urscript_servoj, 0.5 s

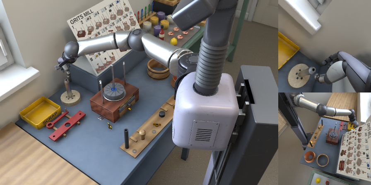R joints 87 50 76 55 65 53 -118, 638 -418 942, 1 1 -100, 74 -67 0, 22, tips 13 14 105, 13 62 106, 5 36 62, -8 34 56. Torso joints 833. Base. Camera 172 581 1795, 8 -72 -69, -99 -10 -1
servoj([1.5236, 0.8770, 1.3207, 0.9663, 1.1406, 0.9180, -2.0651])
rq_move(185)
set_thumb([0.013, 0.014, 0.105])
set_index([0.013, 0.062, 0.106])
set_middle([0.005, 0.036, 0.062])
set_ring([-0.008, 0.034, 0.056])
set_torso([0.833])
set_base([0.000, 0.000, 0.0000])

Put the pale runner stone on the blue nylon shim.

servoj([1.4855, 0.8281, 1.3129, 0.8793, 1.1540, 0.8682, -2.1044])
rq_move(189)
set_thumb([0.013, 0.016, 0.105])
set_middle([0.005, 0.037, 0.062])
set_base([0.000, 0.000, 0.0002])
